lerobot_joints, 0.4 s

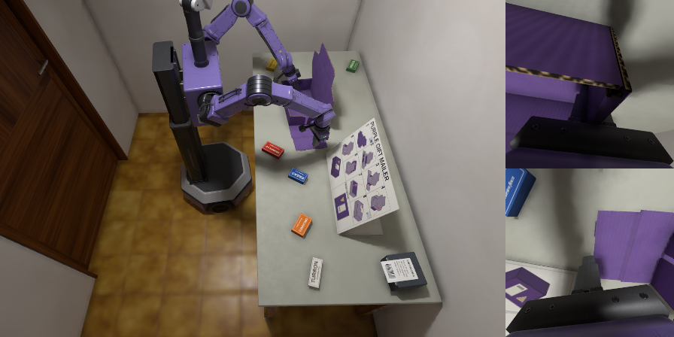R joints 142 21 3 91 -6 -62 8, 539 -340 61, 0 0 -100, -22 98 0, 0. L joints 140 -3 23 105 -56 -24 77, 559 93 26, 44 -2 -90, 4 100 0, 13. Torso joints 619. Base. Camera 113 -1143 1193, 7 53 -85, 99 -16 -1
{"right_j1.pos": 142.4, "right_j2.pos": 20.9, "right_j3.pos": 2.9, "right_j4.pos": 91.1, "right_j5.pos": -6.4, "right_j6.pos": -61.6, "right_j7.pos": 7.7, "right_grip.pos": 0, "left_j1.pos": 140.0, "left_j2.pos": -2.6, "left_j3.pos": 22.6, "left_j4.pos": 105.3, "left_j5.pos": -56.5, "left_j6.pos": -24.1, "left_j7.pos": 76.8, "left_grip.pos": 14, "t1.pos": 618.7, "forward.pos": 0.0, "left.pos": 0.0, "turn_left.pos": 0.0}

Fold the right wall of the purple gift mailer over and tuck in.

{"right_j1.pos": 136.7, "right_j2.pos": 20.1, "right_j3.pos": 0.6, "right_j4.pos": 90.4, "right_j5.pos": -6.1, "right_j6.pos": -54.6, "right_j7.pos": 11.8, "right_grip.pos": 0, "left_j1.pos": 139.4, "left_j2.pos": -4.0, "left_j3.pos": 21.6, "left_j4.pos": 104.9, "left_j5.pos": -57.7, "left_j6.pos": -22.4, "left_j7.pos": 77.8, "left_grip.pos": 9, "t1.pos": 618.2, "forward.pos": 0.0, "left.pos": 0.0, "turn_left.pos": 0.0}
